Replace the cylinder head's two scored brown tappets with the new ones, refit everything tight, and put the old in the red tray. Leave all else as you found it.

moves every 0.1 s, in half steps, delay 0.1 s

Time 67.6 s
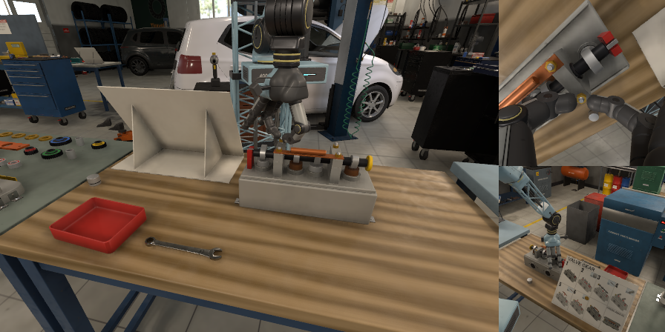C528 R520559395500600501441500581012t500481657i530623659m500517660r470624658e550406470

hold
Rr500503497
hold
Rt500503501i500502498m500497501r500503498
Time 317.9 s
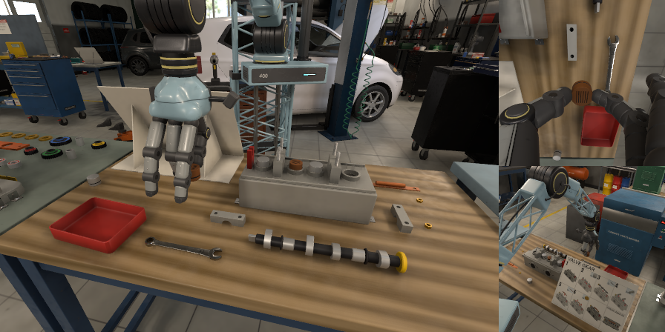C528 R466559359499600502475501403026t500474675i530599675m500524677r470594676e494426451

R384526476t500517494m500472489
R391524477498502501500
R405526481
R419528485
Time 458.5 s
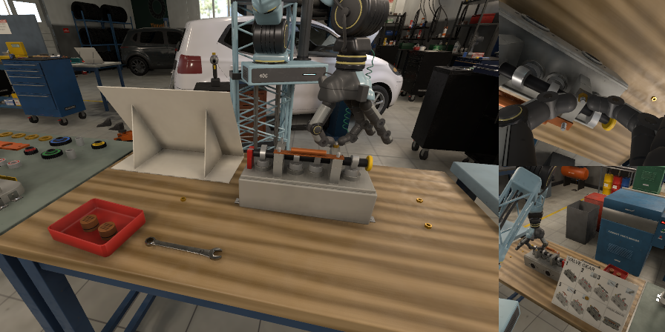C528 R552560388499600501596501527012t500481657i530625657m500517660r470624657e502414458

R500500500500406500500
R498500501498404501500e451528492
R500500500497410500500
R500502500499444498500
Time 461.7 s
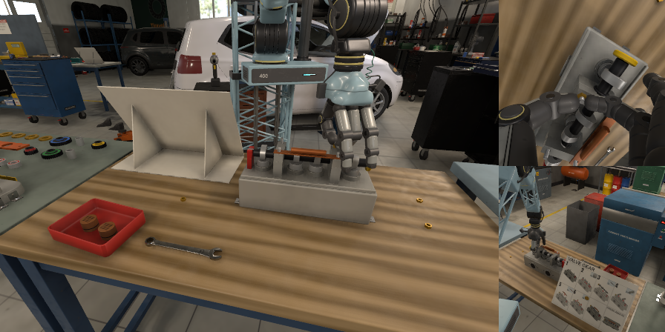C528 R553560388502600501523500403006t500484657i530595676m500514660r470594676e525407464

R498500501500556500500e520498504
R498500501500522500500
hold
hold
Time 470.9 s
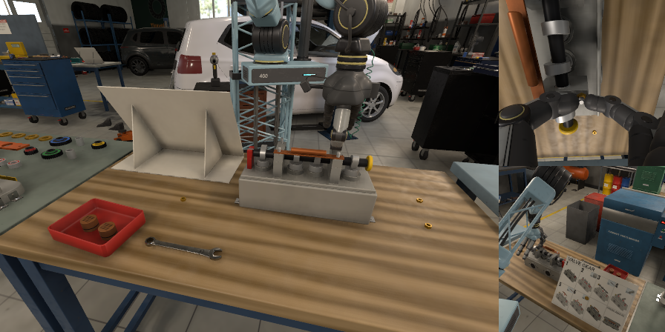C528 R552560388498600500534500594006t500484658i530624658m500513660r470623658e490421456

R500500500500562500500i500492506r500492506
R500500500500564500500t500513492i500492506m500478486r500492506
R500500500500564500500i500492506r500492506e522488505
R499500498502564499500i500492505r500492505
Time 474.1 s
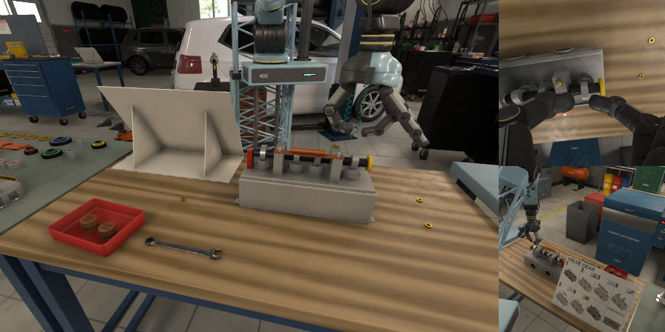C528 R563551382500600501591500459018t500478658i530624658m500519660r470623658e515410461

R583530450500510500500r500503497e553552452
R595536445499512498500r500503497
R598538442499512498500r500503497
R591536446497512500500
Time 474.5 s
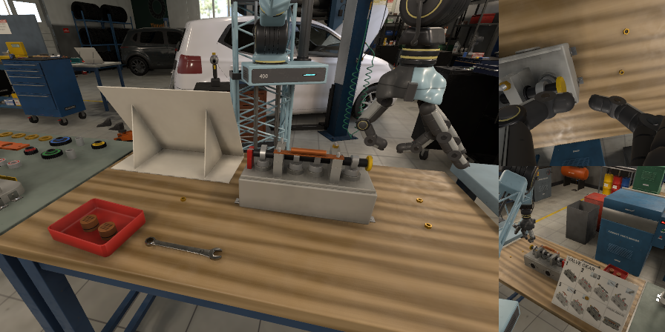C528 R580557371501600502588501452018t500478658i530624657m500519660r470620661e525421451

R580536452497510500500r500503497
R565534460499508498500r500503497
R552536466499506498500r500503497
R543536474497506500500r500503497
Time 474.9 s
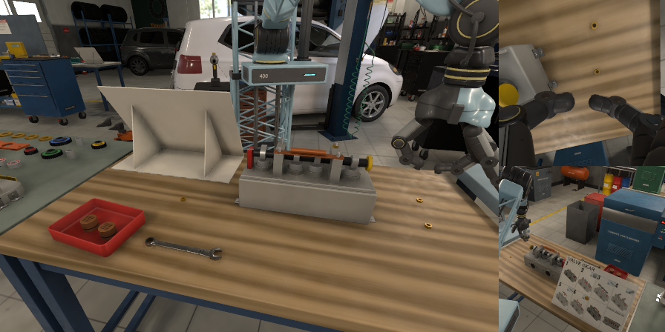C528 R596565362501600502584501446018t500478658i530624657m500519660r470617663e538434443

R536536480497504500500
R527534485r500505496
R514540488499502498500r500506495
R508552493r500505496
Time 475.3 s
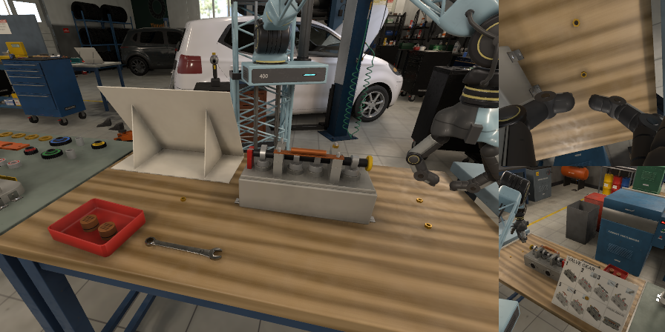C528 R603572358500600502583501444018t500478658i530624657m500519660r470617664e544443439

R503562497r500505496
R500560500r500505496
R498548501r500505496
R501526502
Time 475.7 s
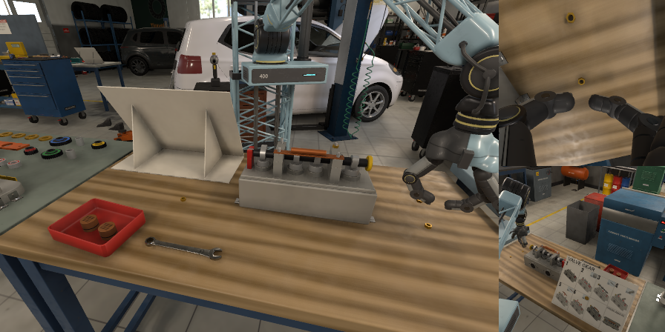C528 R603584357501600502583500444018t500478658i530624657m500519660r470622659e547450436

R500510500
R500500500r500502498
hold
R500502500
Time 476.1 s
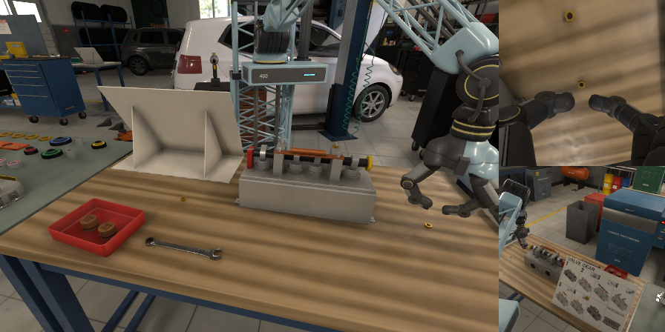C528 R603586357501600501583500444018t500478658i530624657m500519660r470623659e547452435

R500514500
R498530501500500503500
R500542503
R501546502
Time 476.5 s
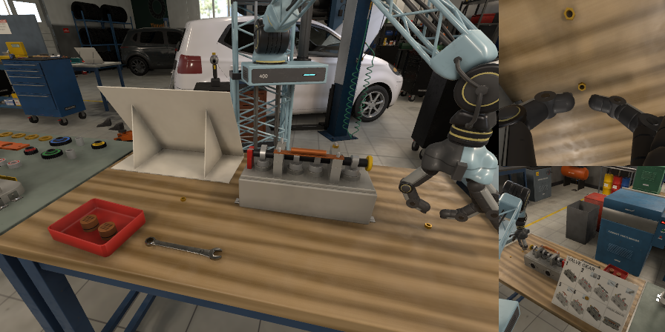C528 R603590357500600501583501444018t500478658i530624657m500519660r470623659e548454434

R501534502
R500522500
R500514500
R500512500
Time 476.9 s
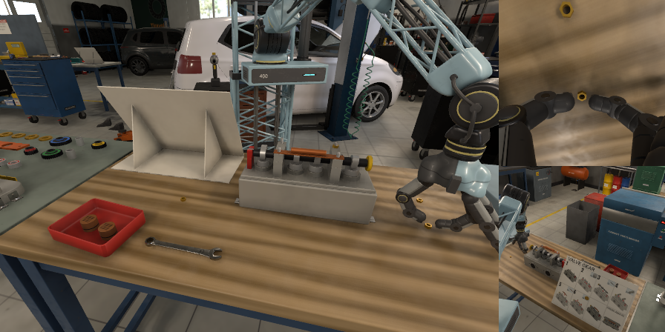C528 R603597358500600501583501444018t500478658i530624657m500519660r470623659e550458433

R500508500
R500502500
hold
hold
Rt500504500m500496500r500502498
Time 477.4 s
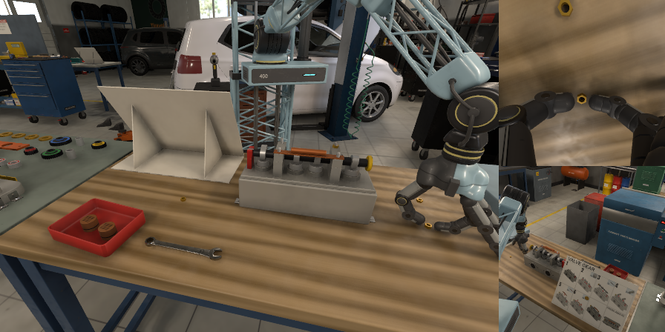C528 R604598358500600501583501444018t500478658i530624657m500519660r470623659e550459433

Rt500505500m500495500
Rt500505500m500495500
Rt500504500m500494500
Rt500504500m500494500
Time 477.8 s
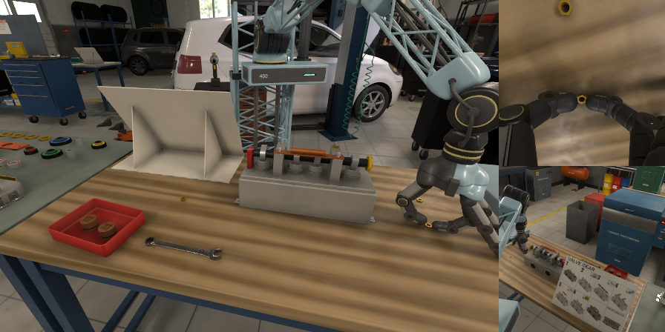C528 R603598358500600501583501444008t500483658i530624657m500514660r470622659e550459433

Rt500501500m500498500
Rt500502497i500498502m500495496r500501499
Rt500502497i500496504r500499500
R500498500t500504498i500494505m500494497r500499501e493500498
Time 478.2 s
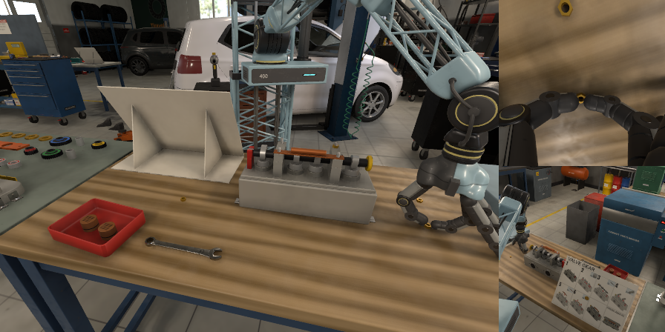C528 R603598358500600501583501444006t500483658i530623658m500512660r470621660e550459433

R500492500t500505498i500496503m500493497
R500482500r500501499
R500474500t500505497i500496503m500492496r500499500
R500468500t500506497i500495504m500491496r500498501
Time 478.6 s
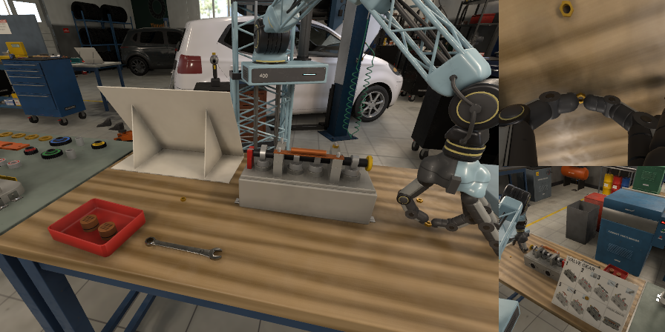C528 R603596357500600501583501444005t500483658i530618662m500512660r470619662e549458433

R498470501i500494504m500490495r500495503
R498480501t500507496i500495503r500493505
R500490500i500496502m500489494
Rt500508495i500497502m500488493r500495504
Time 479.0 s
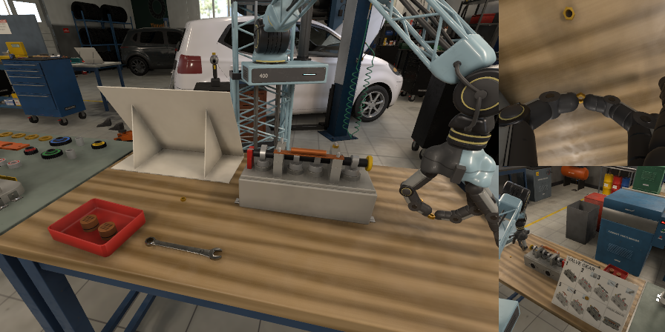C528 R603591357500600501583501444005t500483659i530612667m500512660r470614665e548455434

hold
Rt500509495i500497502m500487493r500496502
R500490500
R498474501t500510494i500497502m500485492r500497502
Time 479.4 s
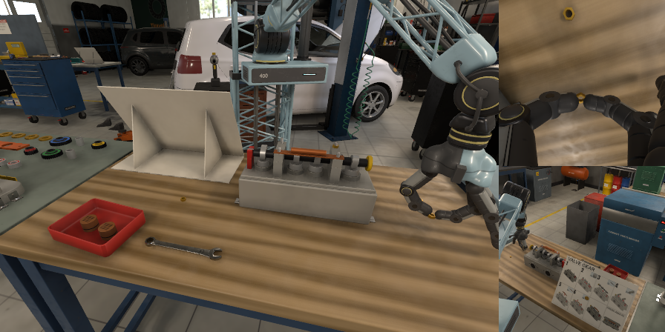C528 R603591357500600501583501444005t500483659i530608669m500512660r470608669e548455434

R497458503i500497502m500485491r500497502
R494452502500502500500
R489448502t500511493i500497502m500483490r500497502
R484448503500504500500i500497502r500497502
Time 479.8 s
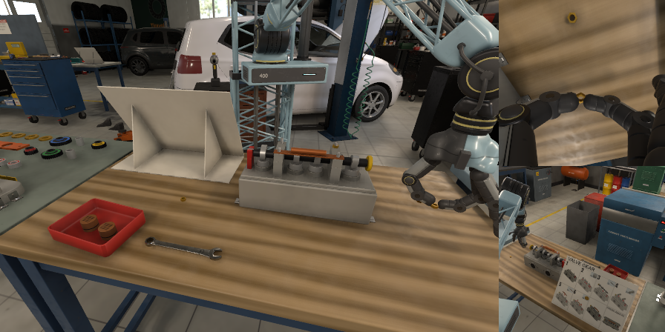C528 R603582358500600501582501443005t500484659i530605671m500512661r470605671e547450436

R478450508500506500500t500512493i500496502m500482489r500497502
R474454509500506500500t500512492m500481488r500497502
R468454509501506502500t500513492i500497501r500497501
R462456511501508502500i500497501m500480487
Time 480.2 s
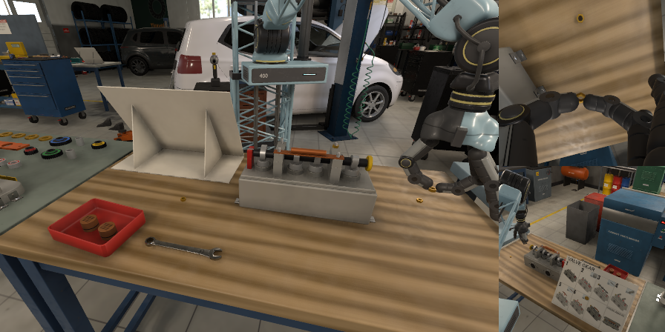C528 R598572359500600500580500440005t500484659i530601673m500512661r470602673e544441439

R455458512500510500500t500514491i500497501m500479487r500498501
R449462515502510499500i500497502m500479486r500497501
R443464517503512500500
R441464517501512502500i500498501m500478486r500497502e459460522
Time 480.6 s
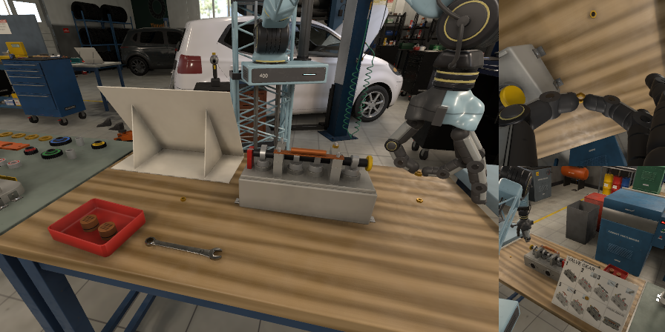C528 R589564362500600501576500435005t500484659i530597675m500512661r470598675e538432443

R433464520500514500500e457458526
R422464522500516500500e455456531
R412464526503518500500
R403460528503520500500
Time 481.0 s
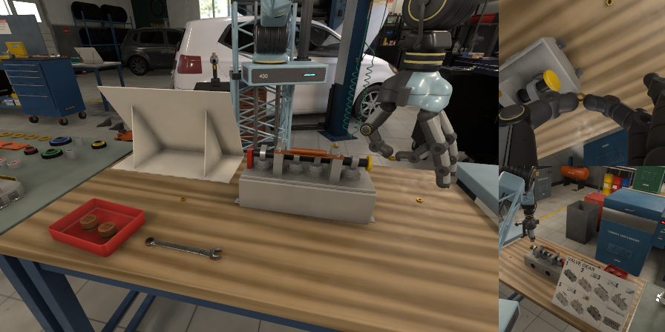C528 R574557366500600500569500427005t500483659i530595676m500512661r470596676e529423449

R403464528503520500500t500515490i500499501
R413470525500518500500
R433484520501514502500
R451494513501512502500
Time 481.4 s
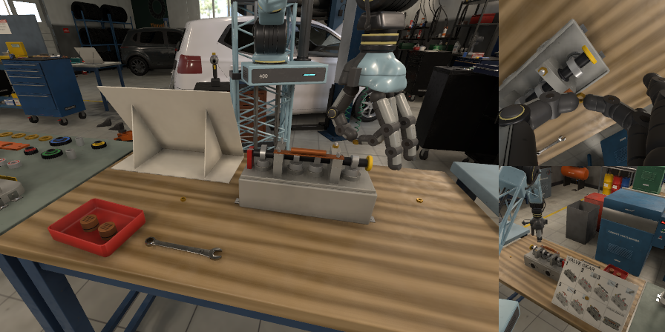C528 R556550371500600500558500419005t500484659i530595676m500512661r470596676e520413457

R468504509
R481514506500504500500
R490516503
hold
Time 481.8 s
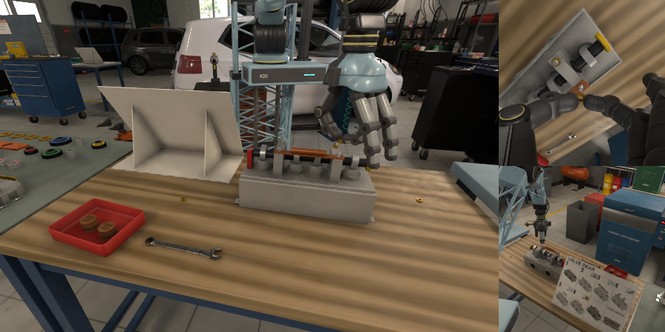C528 R549551373500600501554500416005t500484659i530595677m500512661r470596676e517411459

hold
hold
R500506500501500502500
R502514499
R503520497501500502500
